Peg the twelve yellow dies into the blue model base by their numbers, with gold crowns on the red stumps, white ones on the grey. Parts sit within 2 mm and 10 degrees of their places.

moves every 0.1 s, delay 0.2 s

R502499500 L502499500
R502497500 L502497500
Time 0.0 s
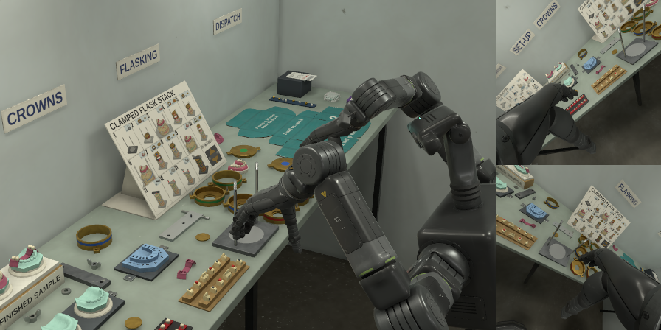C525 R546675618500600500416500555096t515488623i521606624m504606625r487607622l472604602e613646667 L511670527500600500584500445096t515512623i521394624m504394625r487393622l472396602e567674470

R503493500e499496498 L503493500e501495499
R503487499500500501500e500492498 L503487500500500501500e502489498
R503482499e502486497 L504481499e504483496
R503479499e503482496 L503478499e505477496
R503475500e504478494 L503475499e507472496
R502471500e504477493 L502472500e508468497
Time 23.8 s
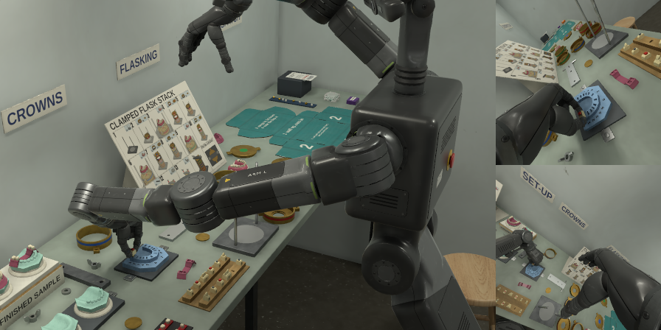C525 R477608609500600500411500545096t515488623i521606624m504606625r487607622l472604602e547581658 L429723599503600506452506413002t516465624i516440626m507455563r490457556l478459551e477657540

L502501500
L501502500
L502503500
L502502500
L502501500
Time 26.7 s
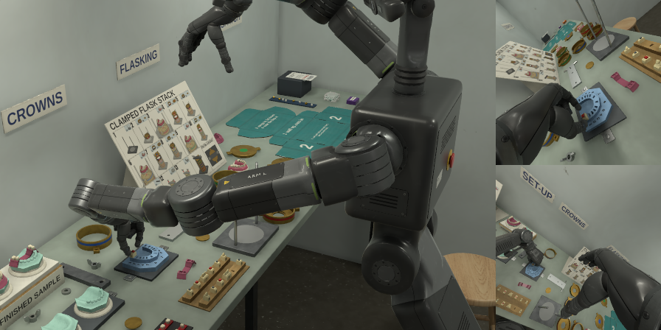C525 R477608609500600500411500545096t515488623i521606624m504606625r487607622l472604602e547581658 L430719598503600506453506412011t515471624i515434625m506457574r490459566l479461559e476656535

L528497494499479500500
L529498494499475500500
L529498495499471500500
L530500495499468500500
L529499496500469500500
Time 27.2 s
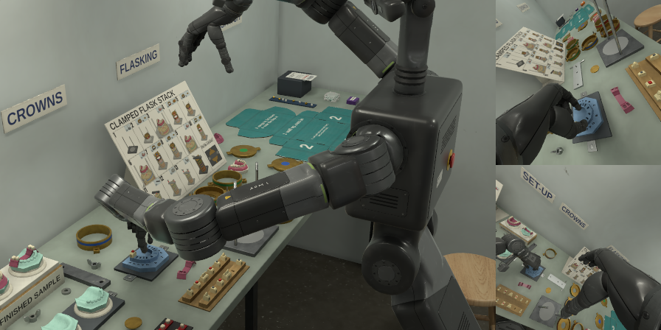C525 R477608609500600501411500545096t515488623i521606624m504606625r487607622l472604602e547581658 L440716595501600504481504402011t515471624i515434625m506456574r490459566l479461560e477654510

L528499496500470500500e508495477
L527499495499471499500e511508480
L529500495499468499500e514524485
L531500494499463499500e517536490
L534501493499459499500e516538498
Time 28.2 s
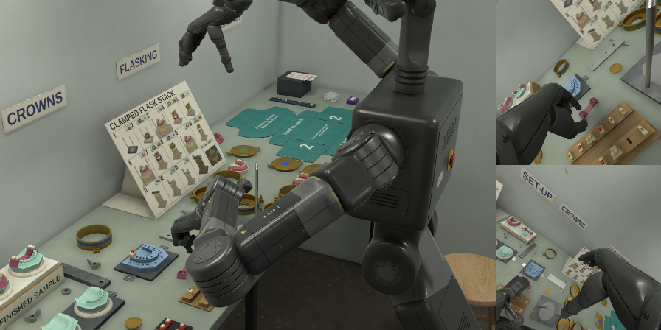C525 R477608609500600500411500545096t515488623i521606624m504606625r487607622l472604602e547581658 L471717588500600501583500444011t515471624i515434625m506456574r490459566l479461560e489667494

L507506499
hold
hold
hold
hold
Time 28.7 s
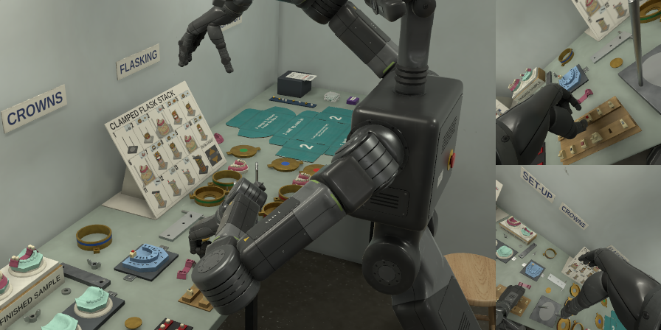C525 R477608609500600501411500545096t515488623i521606624m504606625r487607622l472604602e546581658 L478720586500600501589500455011t515471624i515434625m506456574r490459566l479461560e491672496

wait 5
L501504501
L501510501
L502516500499501500500
L501518500
L501514500
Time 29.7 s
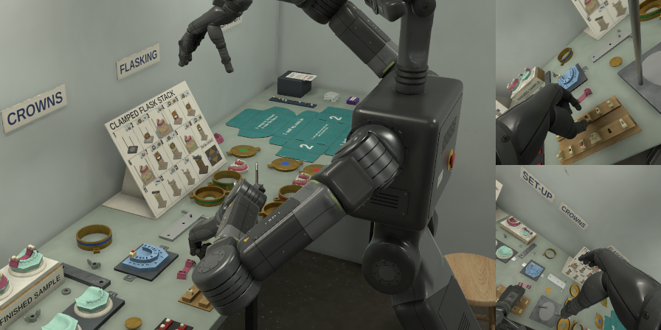C525 R477608609500600500411500545096t515488623i521606624m504606625r487607622l472604602e546581658 L478722586500600500589500455011t515471624i515434625m506456574r490459566l479461560e491672496

L501508501
L501502501
hold
hold
Lt500498500i500501500
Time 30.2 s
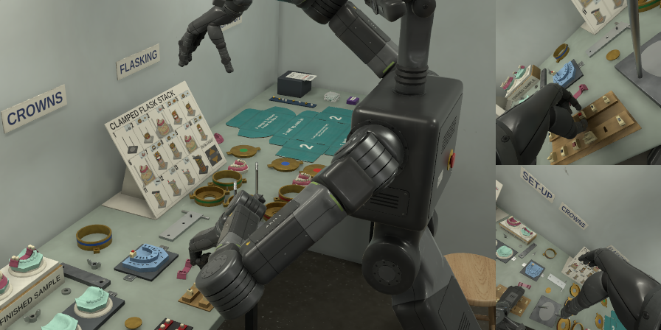C525 R477608609500600500411500545096t515488623i521606624m504606625r487607622l472604602e546581658 L478728586500600499589500454011t515471624i515434625m506456574r490459566l479461560e492675496

Lt500495500i500503500
hold
Lt500496500i500504500
Lt500496500i500504500
Lt499498500
Lt499501500i500504500
Lt500497499i500502499
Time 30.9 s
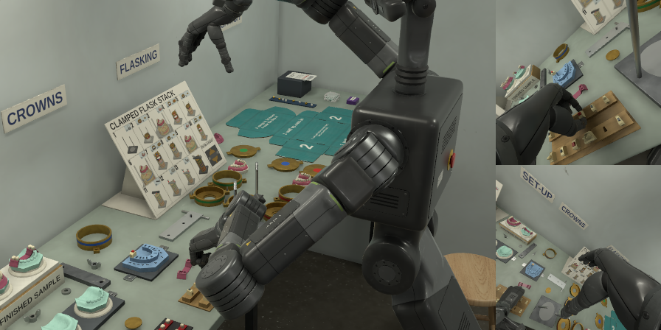C525 R477608609500600500411500545096t515488623i521606624m504606625r487607622l472604602e546581658 L478728586500600500589500454004t516467625i516438625m506456574r490459566l479461560e492675496

Lt501492497i501506498m500500498r500500498l500500499
Lt502487496i502509497m500500497r500500497l500500497
hold
Lt501489497m500500497r500500497
Lm500500497r500500497l501499498
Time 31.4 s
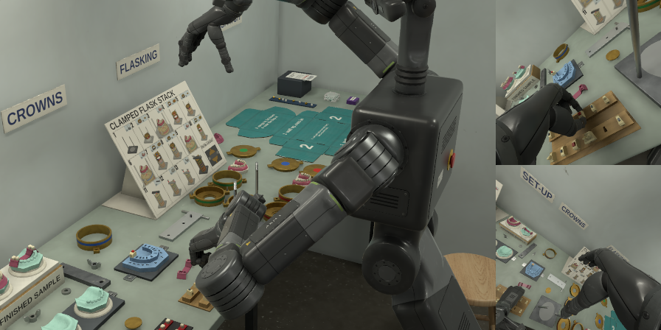C525 R477608609500600500411500545096t515488623i521606624m504606625r487607622l472604602e546581658 L478728586500600500589500454002t515465624i516440625m506456573r490459565l479461558e492675496

Li501510497m500500497l501499498
Lm500500497r499500497l501499498
L501496501m500500497l500500498
L501491501m500500497r500500497l500500498
L500482501500501500500
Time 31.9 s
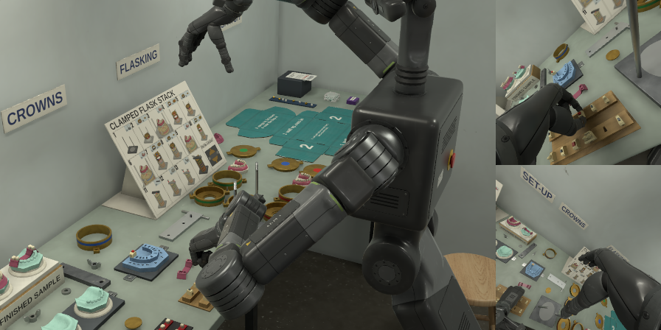C525 R477608609500600500411500545096t515488623i521606624m504606625r487607622l472604602e546581658 L478728586500600499589500454002t515465624i516440625m506456568r490459561l479460555e492675496

L496475501500504500500m500500497r500499498l500500498e492485497
L485471504499515500500
L474472507499527500500
L464479509499538501500m500499499r500499499l500499499
L459487510499544501500e487464494
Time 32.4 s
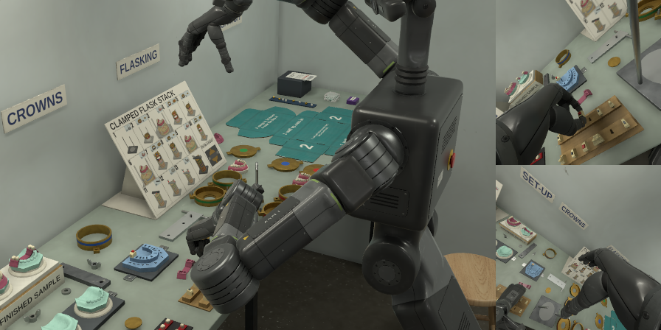C525 R477608609500600500411500545096t515488623i521606624m504606625r487607622l472604602e546581658 L475720587500600499585499447002t515465624i516440625m506456564r490459557l479460552e489669495

L461493510499542502500
L463494510500539502500t502490497r499499499
L467496509500536502500
L467496508501535502500
L469497508501535502500
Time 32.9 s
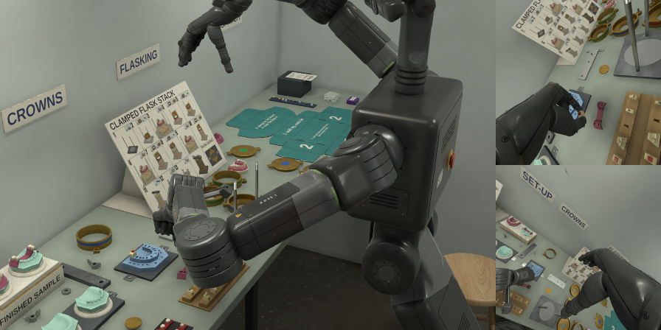C525 R477608609500600501411500545096t515488623i521606624m504606625r487607622l472604602e547581658 L457714591497600497535498406002t515465624i516440625m506455563r490458556l478459551e483655494

L466497509501535502500
L462498510501534502500
L466504510501528501500
L476512507500517501500
L488516504500507501500
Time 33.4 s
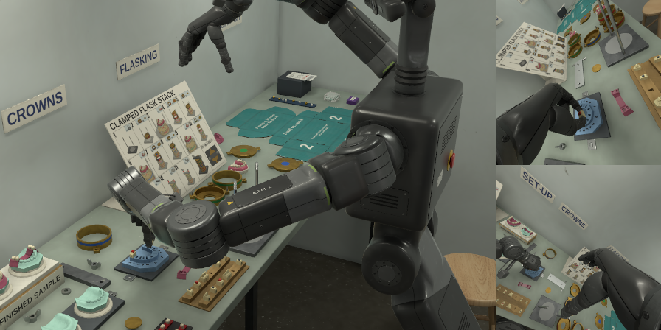C525 R477608609500600501411500545096t515488623i521606624m504606625r487607622l472604602e547581658 L439713596494600501478500402002t516465624i516440625m506455563r489457556l478459551e478655510

L495512500
L500506499
hold
L501500500
hold
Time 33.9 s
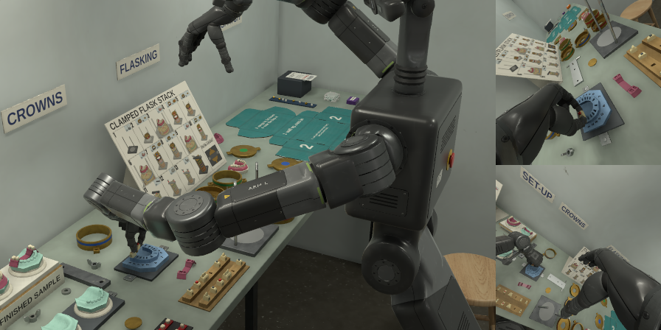C525 R477608609500600501411500545096t515488623i521606624m504606625r487607622l472604602e547581658 L432719598494600503463501407002t516465624i516440625m506455563r489457556l478459551e477658522

L501499501
hold
hold
hold
hold
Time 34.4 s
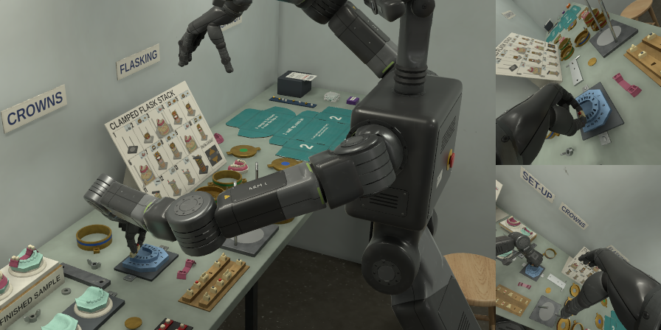C525 R477608609500600500411500545096t515488623i521606624m504606625r487607622l472604602e547581658 L432719598494600503463500407002t516465624i516440625m506455563r489457556l478459551e477658522

hold
L501500499502501499500
L500502498505502499500
L500504498
L501504500
L501503501500500500500
L502503501
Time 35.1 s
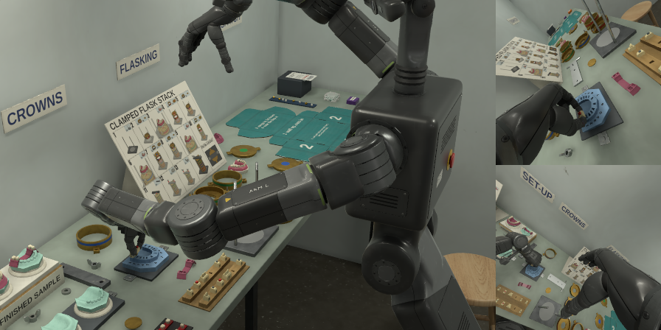C525 R477608609500600500411500545096t515488623i521606624m504606625r487607622l472604602e547581658 L432720597495600507462505408002t516465624i516440625m506455563r489457556l478459551e477660522

L501503501500500499500
L501504500499500498500
L501502500
hold
hold
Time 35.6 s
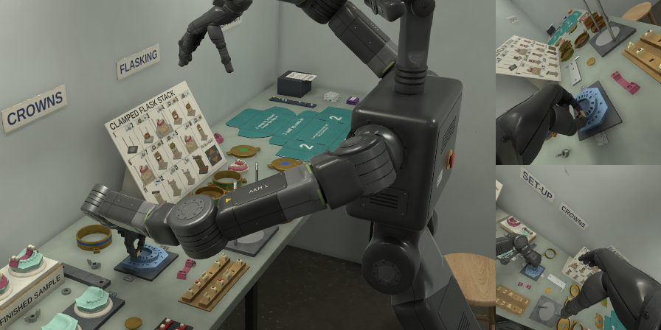C525 R477608609500600500411500545096t515488623i521606624m504606625r487607622l472604602e547581658 L432723597497600507462505408002t516465624i516440625m506455563r489457556l478459551e478661523

hold
L501500500500500498500
L500502501499500496500
L500503501499500496500
L500503501
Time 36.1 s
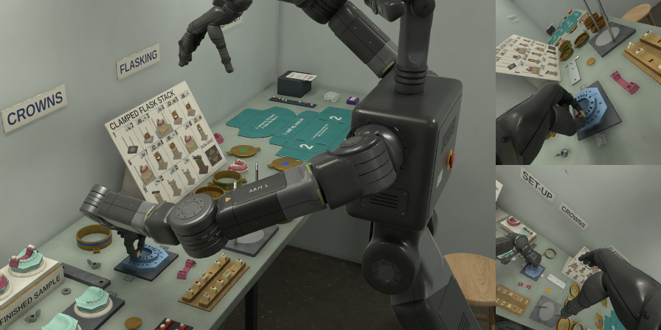C525 R477608609500600500411500545096t515488623i521606624m504606625r487607622l472604602e547581658 L432723597499600507462506408002t516465624i516440625m506455563r489457556l478459551e478661524

L501501501499499499500
hold
hold
hold
Lt500493498i501508498
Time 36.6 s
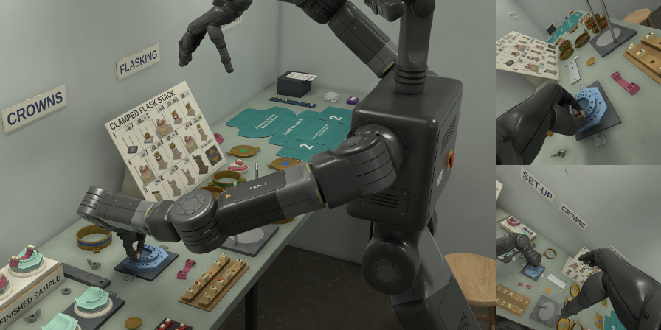C525 R477608609500600501411500545096t515488623i521606624m504606625r487607622l472604602e547581658 L431724597502600505463505407002t516465624i516440625m506455563r489457556l478459551e478661528

Lt500498499i500503499
Lt500501500i500499500
Lt500501500
Lt500502500i500498500
Lt500502500i500498500
Lt501503500i500497500
Lt500503500m500500502r500501502l500501501
Lt500503500m500502504r500500504l500501503
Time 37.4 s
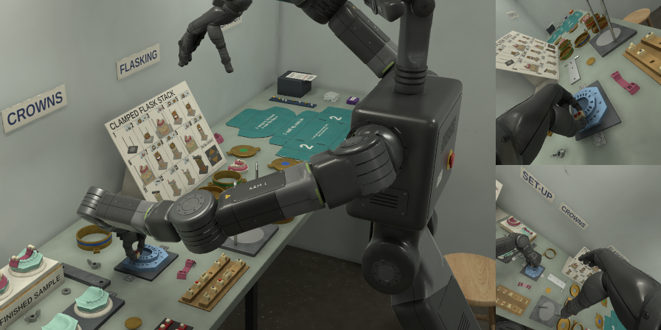C525 R477608609500600500411500545096t515488623i521606624m504606625r487607622l472604602e547581658 L431725597502600505463505407006t516468624i516437625m506455563r489457556l478459551e478661529

Lt499502500i499500500m500501508r500501503
Li499500500m500500505r500501506l501501505
Lm500500503
Lm500500502r500500504l500500503
Lr500500502l500500502
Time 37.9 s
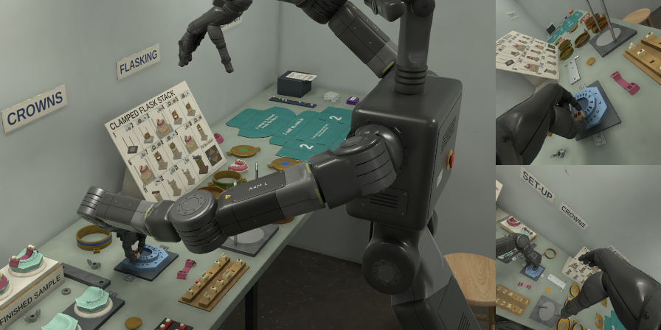C525 R477608609500600500411500545096t515488623i521606624m504606625r487607622l472604602e547581658 L431725597502600505463505407010t516471624i515435625m507456570r490459560l478460554e478661528

L502497500m500500502r500500502
L502493500m500500502l501501502
L502487500m500500502l501500501
L504480498m500500502r500501501l501500501
L509477496500498500500e498490478
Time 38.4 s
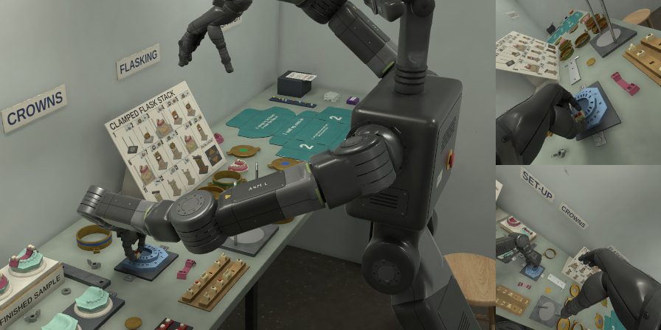C525 R477608609500600500411500545096t515488623i521606624m504606625r487607622l472604602e547581658 L431723597502600505463505407010t515471624i515435625m507457572r490459565l478461559e478661528

L518482489500491500500e502492457
L528490484500483500500
L534497479499476500500
L535498480499471500500
L535500481499467500500
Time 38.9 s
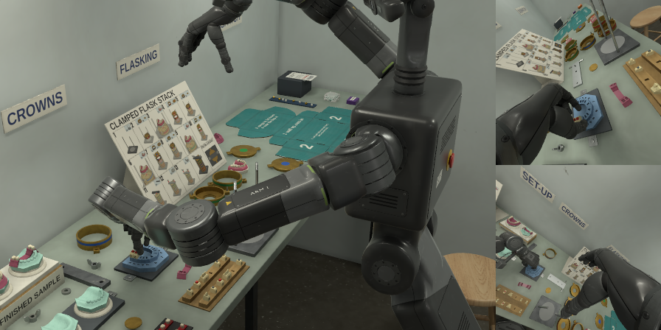C525 R477608609500600500411500545096t515488623i521606624m504606625r487607622l472604602e547581658 L439716592501600505477505403010t515471624i515435625m507457574r490460566l479461559e478658512

L534499484499466500500
L534499485499467499500e519498465
L533499485499467499500e521510472
L533500482499465499500e525521475
L536501479499460499500e527528479
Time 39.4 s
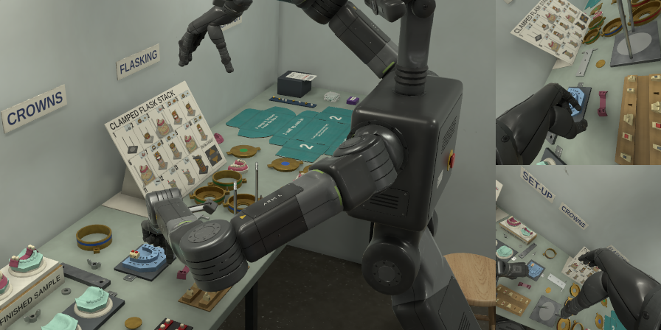C525 R477608609500600500411500545096t515488623i521606624m504606625r487607622l472604602e547581658 L455716583499600502531502405010t515471624i515435625m507457574r490460566l479461559e486654488

L539501476499458499500e525526485
L541501475499459500500
L539502477499466500500
L533505482499479500500
L523507488499490500500
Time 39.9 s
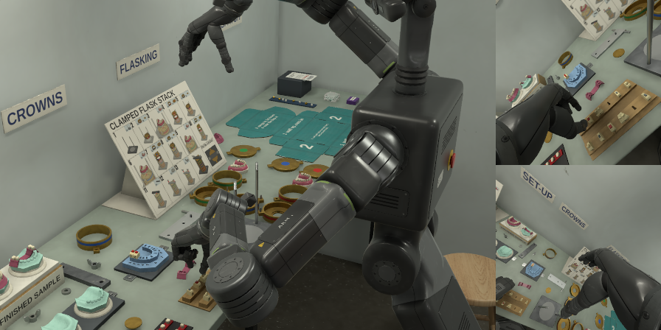C525 R477607609500600500411500545096t515488623i521606624m504606625r487607622l472604602e547581658 L473717571499600500582501443010t515471624i515435625m507457574r490460566l479461559e498664479

L512507494
L505506498
hold
hold
hold
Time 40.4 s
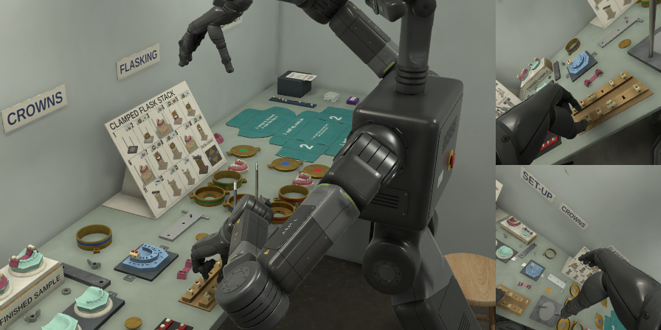C525 R477608609500600500411500545096t515488623i521606624m504606625r487607622l472604602e546581658 L480720567499600500589501455010t515471624i515435625m507457574r490460566l479461559e502667476

hold
hold
L500499501
hold
L500499501
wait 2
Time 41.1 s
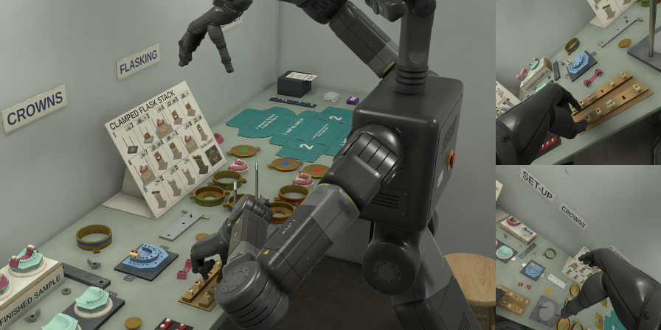C525 R477608609500600500411500545096t515488623i521606624m504606625r487607622l472604602e547581658 L480720567499600500589500454010t515471624i515435625m507457574r490460566l479461559e502667477

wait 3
L501504500
L501510500500500499500
L501516500
L501518501
L501514501
L501508501
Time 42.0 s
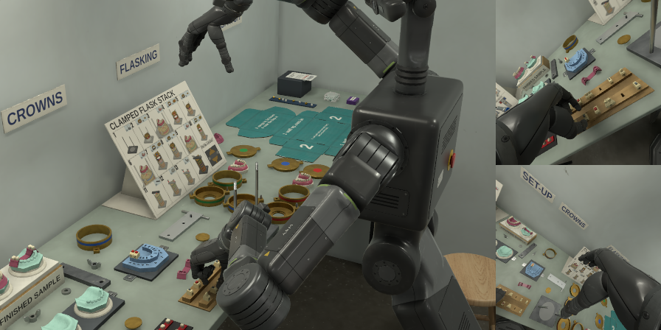C525 R477608609500600500411500545096t515488623i521606624m504606625r487607622l472604602e547581658 L480725567501600500589499454010t515471624i515435625m507457574r490460566l479461559e502669477

L501503500
hold
hold
hold
Lt500498500i500503500
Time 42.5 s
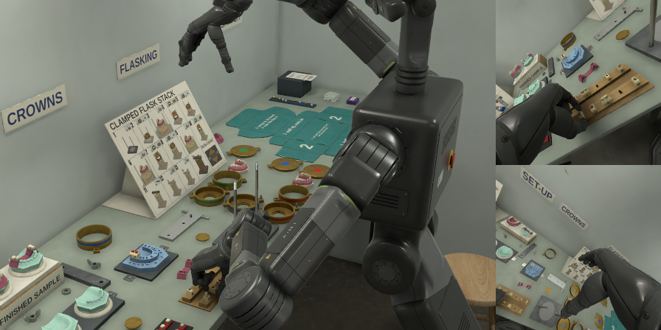C525 R477608609500600500411500545096t515488623i521606624m504606625r487607622l472604602e547581658 L480729567500600500589499454010t515471624i515435625m507457574r490460566l479461559e503670477

Lt500496500i501505500
Lt500496500
Lt500496500i501505500
Lt500496500i499500500
Lt500499499i500503499
L501499501t500495498i501507497m500500499r500500498l500500499
Lt500494498i501509497m500500497r500500497l500500497
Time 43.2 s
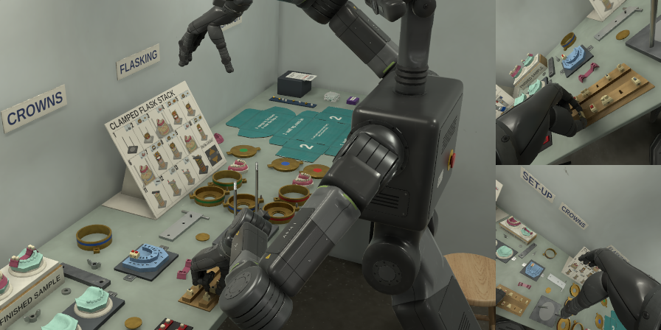C525 R477608609500600500411500545096t515488623i521606624m504606625r487607622l472604602e547581658 L480728567500600500589500454004t515467625i516439626m507457574r490460566l479461559e503670477

Lt500492498
Lt501491498i502508498m500500497r500500497
Lt501489497i501509497m500500497r500500497l501499498
Lm500500497l501499498
L501498500i501510497m500500497r500500497l501499498
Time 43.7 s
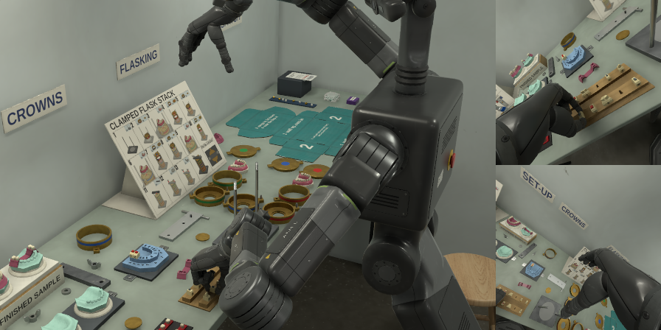C525 R477608609500600500411500545096t515488623i521606624m504606625r487607622l472604602e547581658 L480728567500600500589499454003t515466624i516441625m507456571r490460563l478461557e503670477

L501495500m500500497l500500498
L500490501m500500497r500499497l500500498
L498479503500502500500
L493470506500506500500m500500497r500499498l500499498
L478467515499519501500
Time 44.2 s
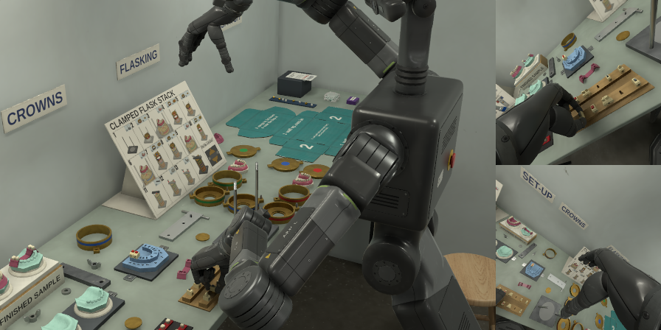C525 R477608609500600500411500545096t515488623i521606624m504606625r487607622l472604602e547581658 L480727567501600500589499454002t515466624i516441625m507456566r490460559l479460553e503670477

L464474524499532501500
L456482529499540501500m500499499r500499499l500499499
L456490530499541502500e476483518
L457494529500541502500e474486525
L459496527500540502500r500499499
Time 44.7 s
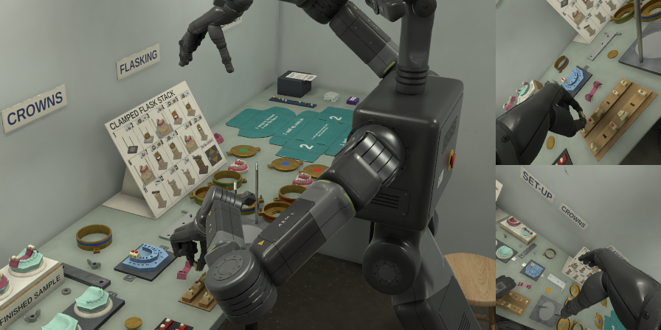C525 R477608609500600501411500545096t515488623i521606624m504606625r487607622l472604602e547581658 L468715575499600498567499426003t515466624i516441625m507456563r490459557l478459552e496662480

L460496527500539502500
L459496528501538503500
L457497529501536503500
L462502526501530502500
L473511520501519501500
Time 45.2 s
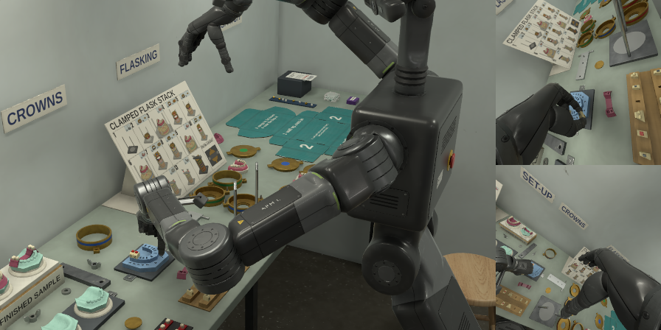C525 R477608609500600501411500545096t515488623i521606624m504606625r487607622l472604602e547581658 L447713588495600499506499400003t515466624i516441625m507455563r490458556l478458551e484659497

L485517511500508501500
L494514504
L499508500
L501502499500500501500
hold
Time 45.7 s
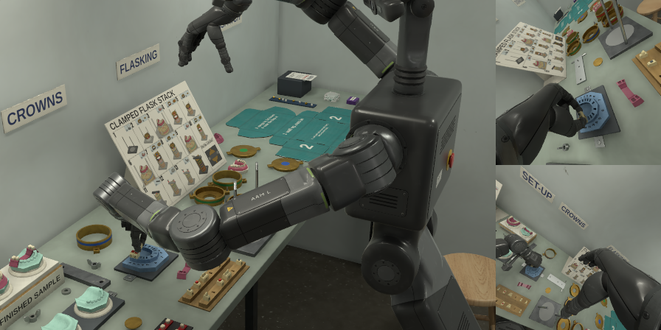C525 R477608609500600500411500545096t515488623i521606624m504606625r487607622l472604602e547581658 L434718597494600502477500403003t515466624i516441625m507455563r490458556l478458551e479662516

L501499501
hold
hold
hold
hold
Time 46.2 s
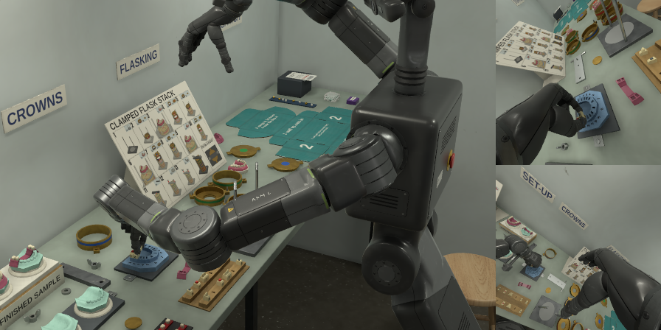C525 R477608609500600500411500545096t515488623i521606624m504606625r487607622l472604602e547581658 L434719597494600502477500403003t515466624i516441625m507455563r490458556l478458551e479663516

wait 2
L501500500502499500500
L501502499503499500500
L501503499503499500500
L501502500
L501503501
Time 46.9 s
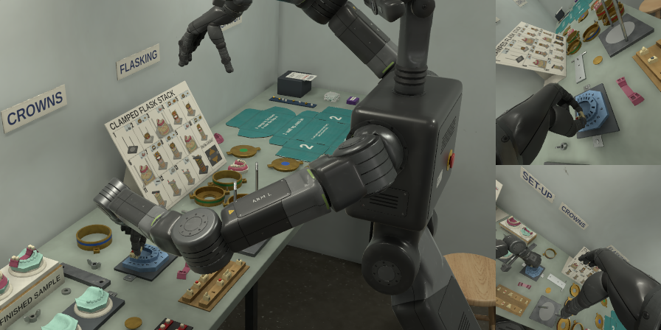C525 R477608609500600500411500545096t515488623i521606624m504606625r487607622l472604602e547581658 L434720597494600504478503402003t515466624i516441625m507455563r490458556l478458551e480664515

L502504501
L502504501499500499500
L501503500499500498500
hold
hold
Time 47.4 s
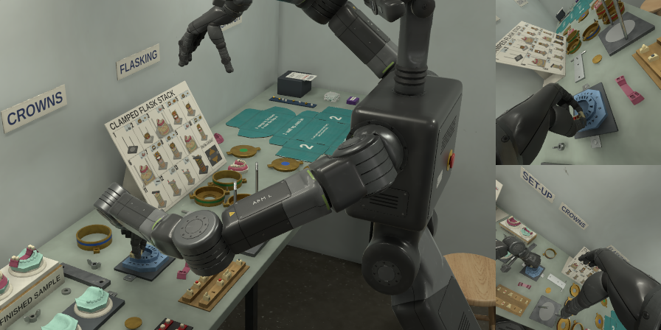C525 R477608609500600500411500545096t515488623i521606624m504606625r487607622l472604602e547581658 L434722597495600504479503402003t515466624i516441625m507455563r490458556l478458551e480665516

L501499500
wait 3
L500501501499499498500
L500502501499499496500
L500503501499500496500
L501502501499500497500
